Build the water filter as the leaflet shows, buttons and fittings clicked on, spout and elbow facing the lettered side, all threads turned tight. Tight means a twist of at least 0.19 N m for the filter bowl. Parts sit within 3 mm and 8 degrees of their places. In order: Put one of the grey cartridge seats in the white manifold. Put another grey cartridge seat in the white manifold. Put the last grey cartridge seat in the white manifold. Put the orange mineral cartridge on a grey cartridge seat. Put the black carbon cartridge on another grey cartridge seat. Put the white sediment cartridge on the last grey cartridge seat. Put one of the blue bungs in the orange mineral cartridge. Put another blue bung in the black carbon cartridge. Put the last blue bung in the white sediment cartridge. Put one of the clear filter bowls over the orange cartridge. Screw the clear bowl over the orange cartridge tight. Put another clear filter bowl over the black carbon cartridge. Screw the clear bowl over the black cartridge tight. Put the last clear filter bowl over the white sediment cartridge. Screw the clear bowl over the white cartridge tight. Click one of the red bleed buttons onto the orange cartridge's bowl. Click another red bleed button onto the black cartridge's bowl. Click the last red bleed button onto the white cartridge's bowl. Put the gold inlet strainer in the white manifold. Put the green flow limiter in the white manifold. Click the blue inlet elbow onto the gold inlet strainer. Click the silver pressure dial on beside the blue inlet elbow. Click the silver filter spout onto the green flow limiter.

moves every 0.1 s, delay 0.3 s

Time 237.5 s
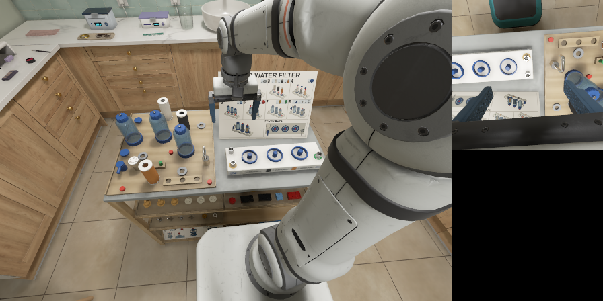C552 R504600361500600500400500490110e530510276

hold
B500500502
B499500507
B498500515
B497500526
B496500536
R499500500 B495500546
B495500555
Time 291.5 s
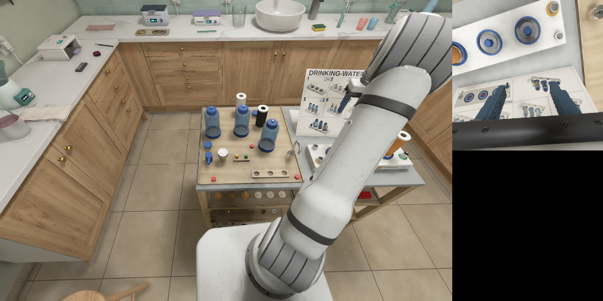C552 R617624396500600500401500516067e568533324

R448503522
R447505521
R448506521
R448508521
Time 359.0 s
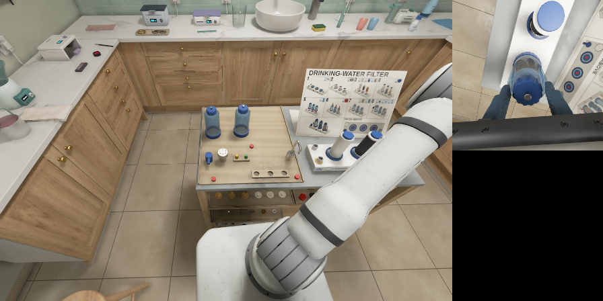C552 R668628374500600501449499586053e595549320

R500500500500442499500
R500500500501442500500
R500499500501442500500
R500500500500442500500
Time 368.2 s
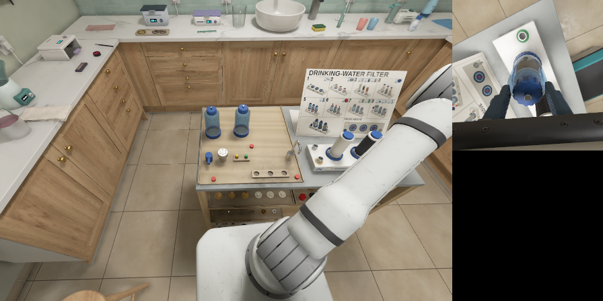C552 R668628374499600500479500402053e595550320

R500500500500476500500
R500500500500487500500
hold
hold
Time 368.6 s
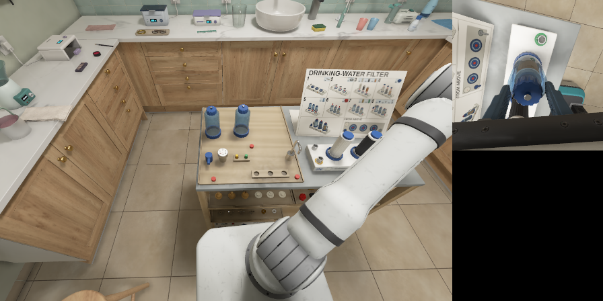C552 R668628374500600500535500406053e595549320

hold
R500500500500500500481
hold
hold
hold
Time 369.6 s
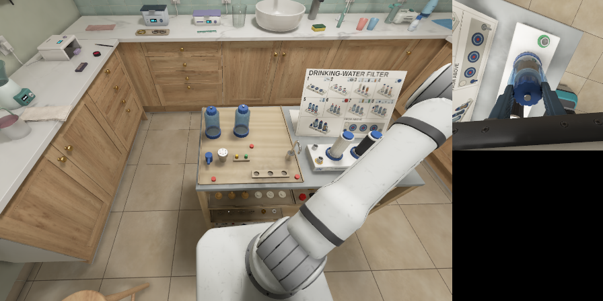C552 R668628374500600499542499409042e595549320

R500500500500551500500
R500500500500556500500
R500500500500558500500
R500500500500558500500
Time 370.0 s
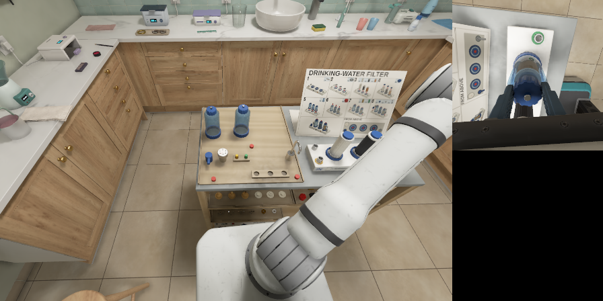C552 R668628374500600500513500401042e595549320

R500500500500558500500
R500500500500558500500
R500500500500558500500
R500500500500557501500
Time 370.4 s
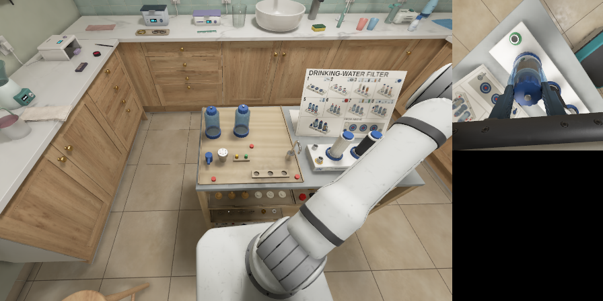C552 R668628374500600500438500421042e595549320

R500500500500557501500
R500500500500558501500
R500500500500558501500
R500500500500558501500
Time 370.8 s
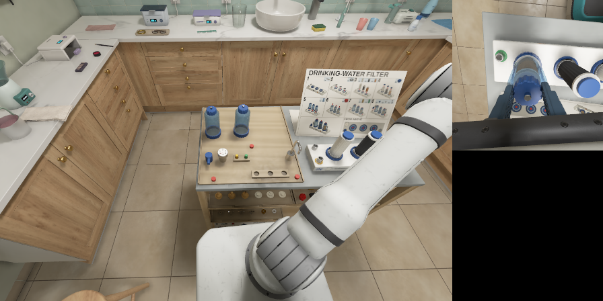C552 R668628374500600500402500481042e595549320

R500500500500558501500
R500500500500558501500
R501500500500558501500
R501500500500558501500
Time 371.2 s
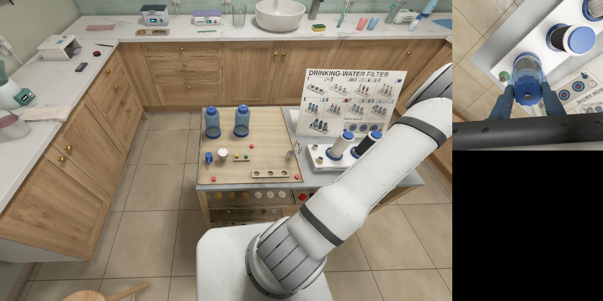C552 R668629374501600500418500557042e595549320

R501500500500558501500
R501500500500558501500
R501500500500558501500
R501500500500558500500
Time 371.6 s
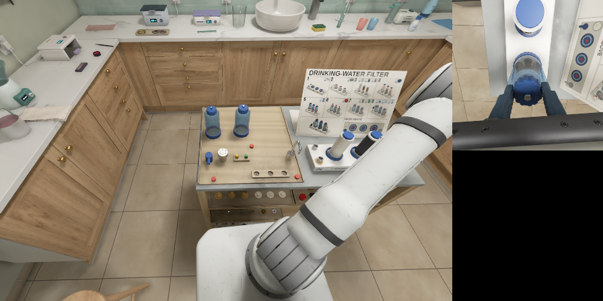C552 R668629374501600500495500600042e595549320

R501500500500557500500
R501500500500557500500
R500500500500558500500
R500500500500558500500
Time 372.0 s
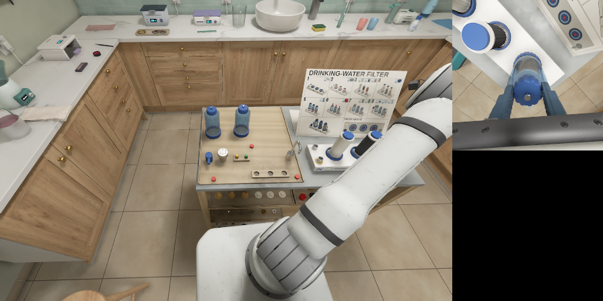C552 R668629374500600500569500572042e595549320

R500500500500558500500
R500500500500555500500
R500500500500550500500
R500500500500536500500
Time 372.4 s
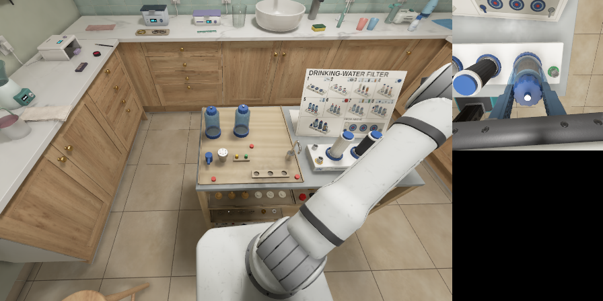C552 R668629374500600500600500500042e595549320

R500500500500518500500
hold
hold
R500500500500500500512
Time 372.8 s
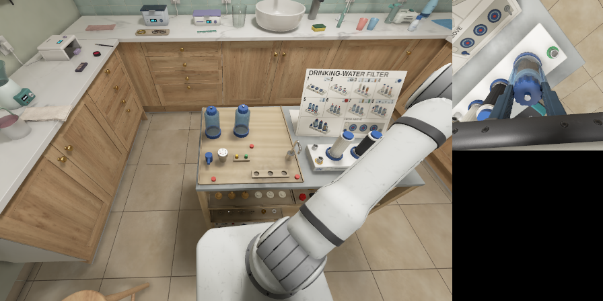C552 R668629374500600500578499438042e595549320

hold
hold
hold
R500499499500497500500
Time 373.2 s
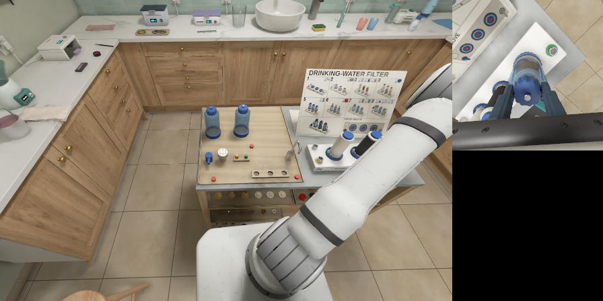C552 R668629374500600500575499434042e595549320

R500499499500485500500
R500499500500470500500
R500500500500458500500
R500500500500451500500
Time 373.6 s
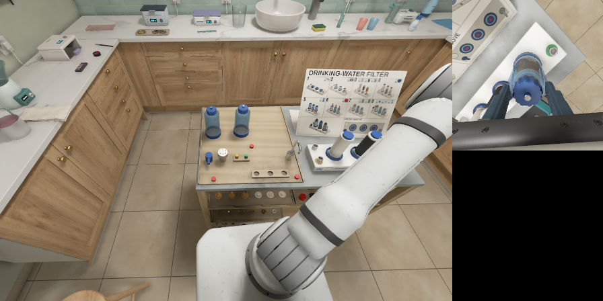C552 R668629374500600500576499435054e595549320

R500500500500448500500
R500500500500447500500
R500500500500448500500
R500500500500448500500
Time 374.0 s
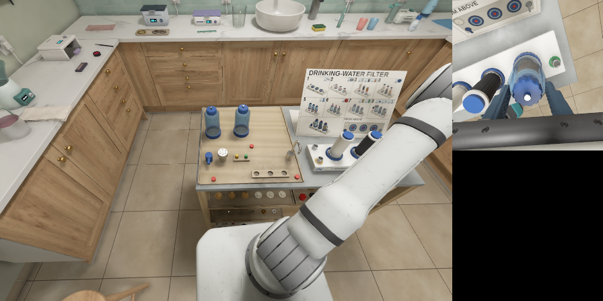C552 R668629374501600500598499482054e595549320

R500499500500448500500
R500500500500447500500
R500500500500447500500
R500500500500449501500
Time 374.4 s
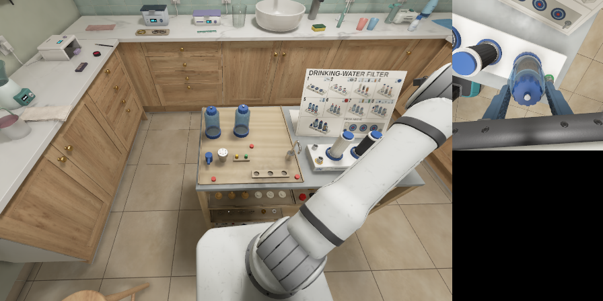C552 R668629374501600500585500553054e595549320

R500499500500453501500
R500500500500459500500
R500500500501468500500
R500500500500477500500
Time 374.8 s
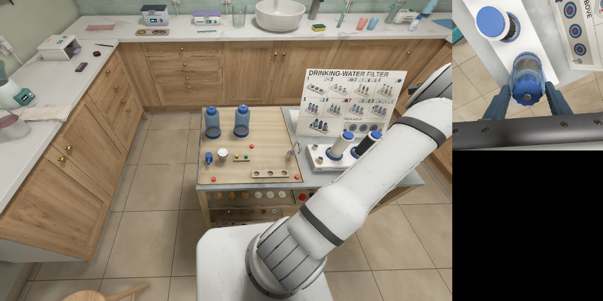C552 R668629374500600500528500596054e595549320

R500500499500487500500
hold
hold
hold
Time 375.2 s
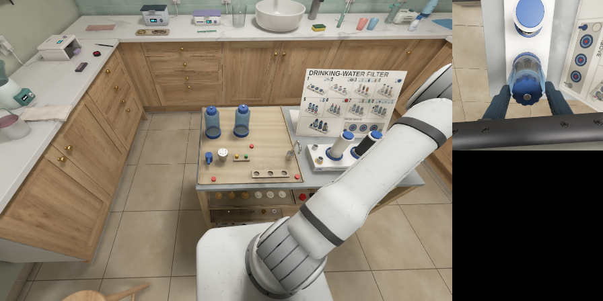C552 R668629374500600501484499599054e595549320

hold
R500499500500500500481
hold
R500500500
hold
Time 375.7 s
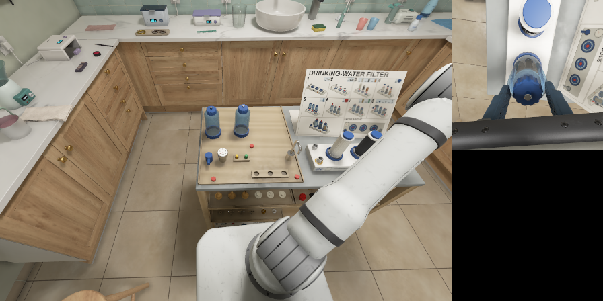C552 R668629374500600500477500597054e595549320

hold
hold
R500500500500507500492
R500500500500521500500
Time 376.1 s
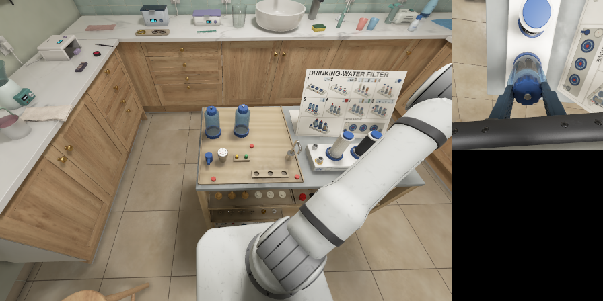C552 R668629374500600500477500597041e595549320

R500500500500534500500
R500500500500542500500
R500500500500545500500
R500500500500547500500
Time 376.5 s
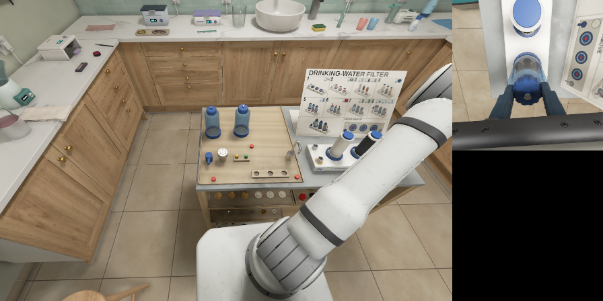C552 R668629374500600500495500600041e595549320

R500500500499545500500
R500500500499540500500
R500500500500533501500
R500500500500525501500
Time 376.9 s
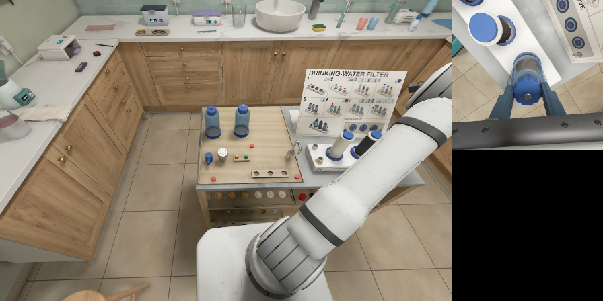C552 R668629374501600500555499583041e595549320

R500500500500520501500
R500500500500518501500
R500500500500517501500
R500500500500517501500
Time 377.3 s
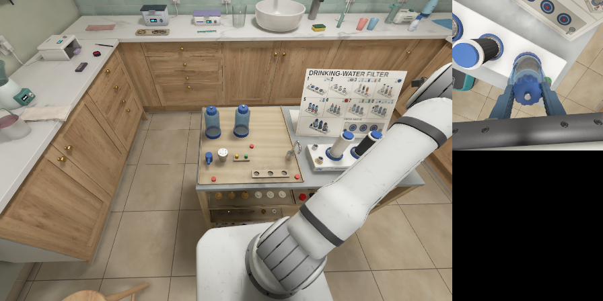C552 R668629374501600500585499553041e595549320

R500500500500517501500
R500500500500518501500
R500500500500514501500
R500500500500508501500
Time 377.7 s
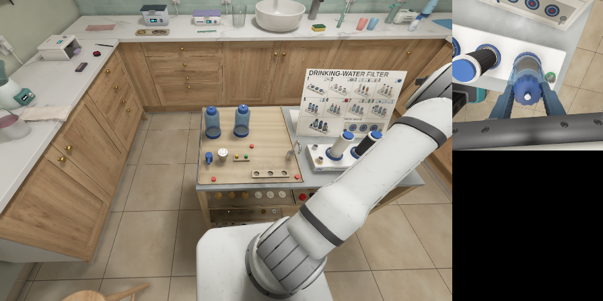C552 R668629374501600500595499531041e595549320

hold
hold
R500500500500501501512
hold
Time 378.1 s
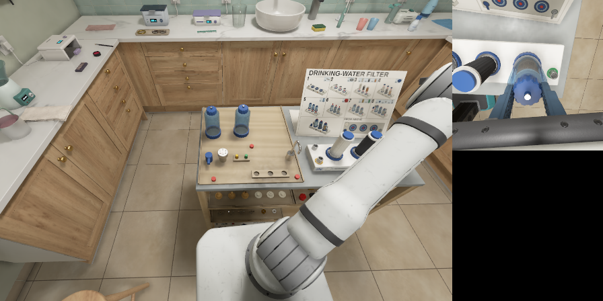C552 R668629374501600500599499516041e595549320

hold
hold
hold
hold
R500490500
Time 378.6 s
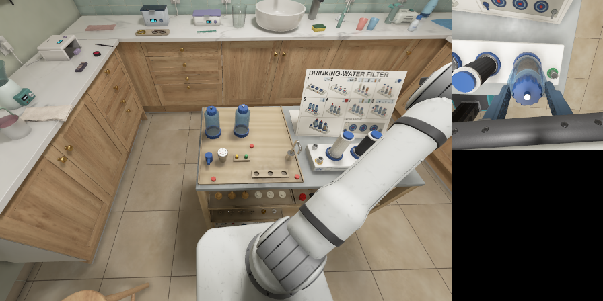C552 R668629374501600500599499516053e595549320

R498479500500499500508
R492466502500497500500
R483463504500494500500
R470473508500490500500
R458489511500486500500
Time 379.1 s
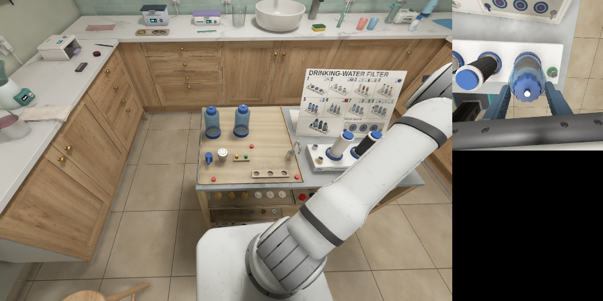C552 R668625374500600500599500516053e594548320

R451499513500483500500
R447502514500481500500
R445503514500481500500
R444503515500481500500
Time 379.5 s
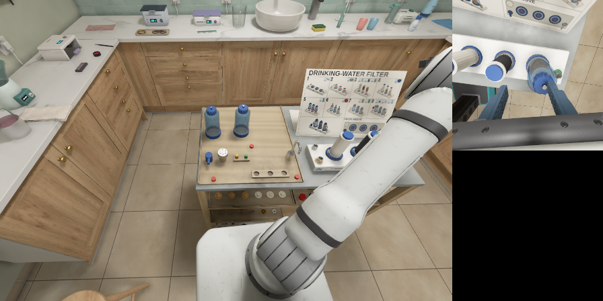C552 R657615377500600500596500528061e586540318

R445503515499481501500
R445503514499480501500
R445504514500481501500
R444503514501481500500
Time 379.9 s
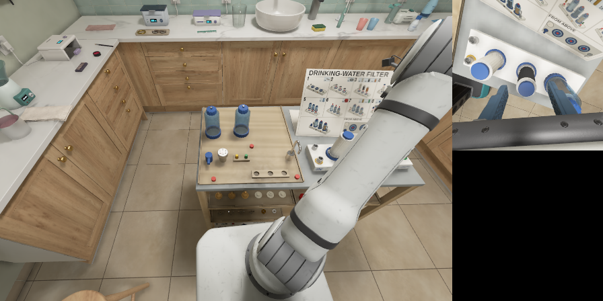C552 R635616383501600500585499553061e573532318

R445503514500481500500
R445503515500481501500
R445503515500481501500
R445503514500481501500
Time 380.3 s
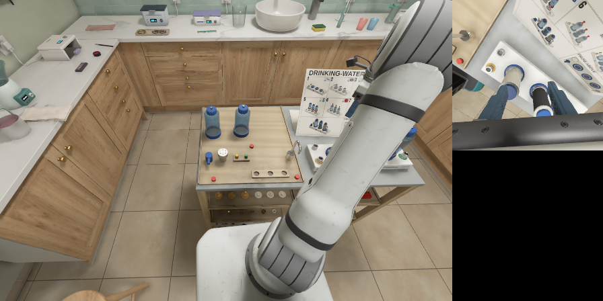C552 R613617389501600500568499574061e562527317

R445503514500481500500
R446503515500481500500
R446504514500481501500
R446503514500481501500
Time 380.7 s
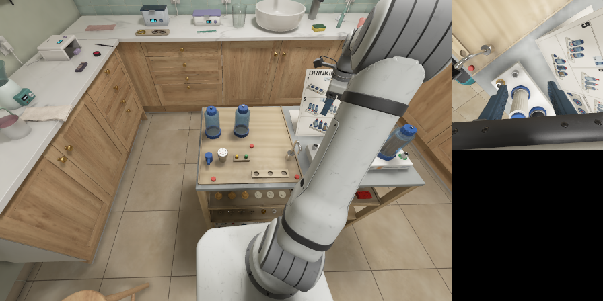C552 R593619394501600500548500588061e553524318

R445503514500481501500
R444503514500481500500
R445504514500481500500
R445504514500481501500
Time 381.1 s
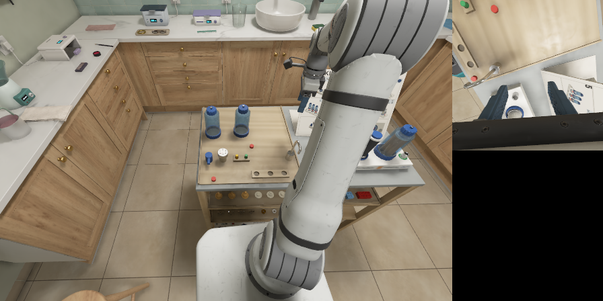C552 R568620401500600500520500598061e545523320

R445503515500481501500
R446503515501481501500
R447503513501481501500
R451503512500483501500
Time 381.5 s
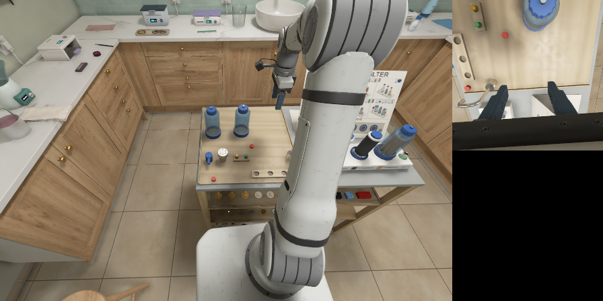C552 R546622407501600500493501600061e537524323

R461502510500486500500
R473502507500491500500
R487500504500495500500
hold
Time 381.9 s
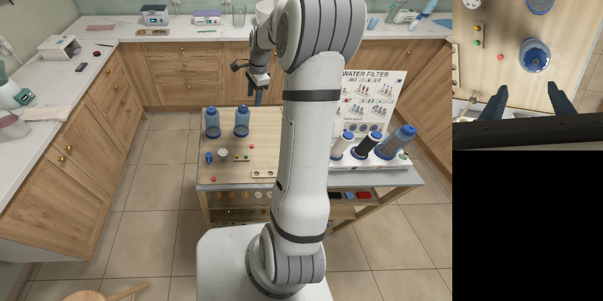C552 R525623413500600500467500595061e529527328

hold
hold
hold
hold
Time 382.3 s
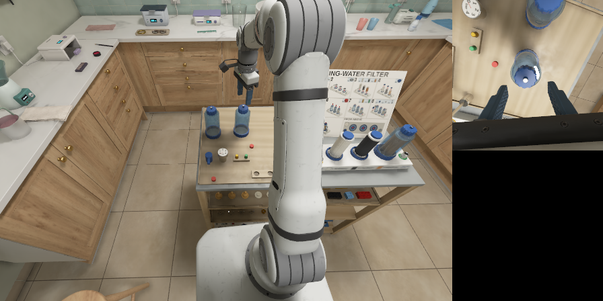C552 R517623415501600500459501591061e525529330

R500509498
R500517496
R499524497
R500524499
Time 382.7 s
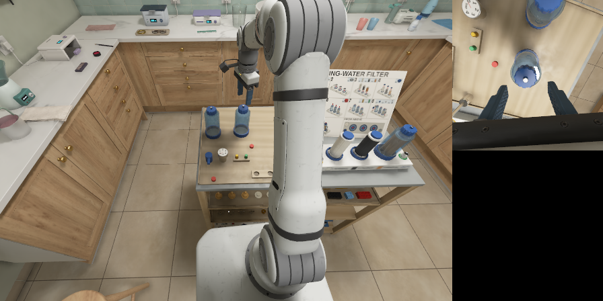C552 R518623415501600500459500591061e526529330

R500523499
R500519500
R500511500
hold
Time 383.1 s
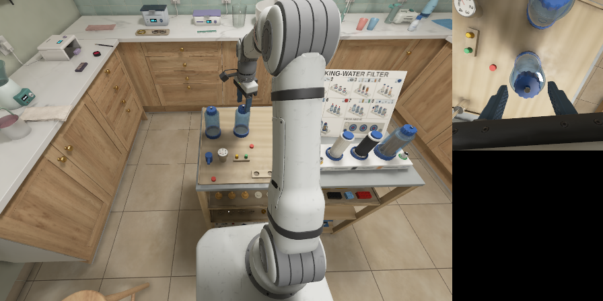C552 R518633414501600500459500591061e525530332

hold
R500500499501500501473
R500500500
R500499500500500500500
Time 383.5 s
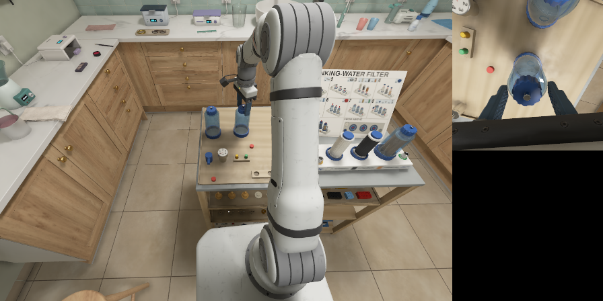C552 R518637414500600500459500591061e525532334

hold
hold
hold
hold
